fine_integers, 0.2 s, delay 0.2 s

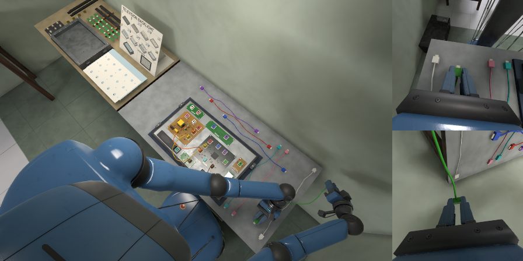R 770 -236 127, 57 53 -62, -40 84 35, 17. L 398 -174 48, -65 -17 -74, -19 98 -6, 17. Base. Camera 201 -31 1155, 18 36 -92, 83 -55 -6
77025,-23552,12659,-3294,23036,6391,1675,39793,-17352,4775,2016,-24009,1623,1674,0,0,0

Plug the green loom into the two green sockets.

77897,-24705,15803,592,23884,6433,0,46586,-9560,6461,-471,-26089,4408,0,-3,6,3
